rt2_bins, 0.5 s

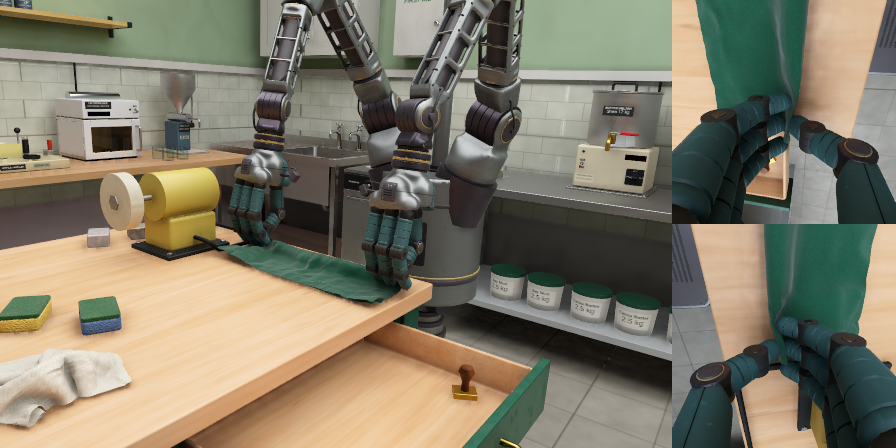R 607 -202 920, 17 1 -99, 99 0 17, 0, tips 0 -19 232, 37 2 233, 0 9 236, -37 6 233. L 614 247 920, 17 1 -99, -99 0 -17, 0, tips 0 19 231, 37 -2 233, 0 -8 235, -37 -6 233. Camera 1577 843 1308, -76 -60 -24, -63 78 4

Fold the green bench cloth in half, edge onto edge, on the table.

0 124 128 128 128 128 128 198 128 104 130 128 158 129 128 154 129 128 151 128 124 128 128 128 128 128 191 128 151 131 128 100 130 128 99 129 128 104 129
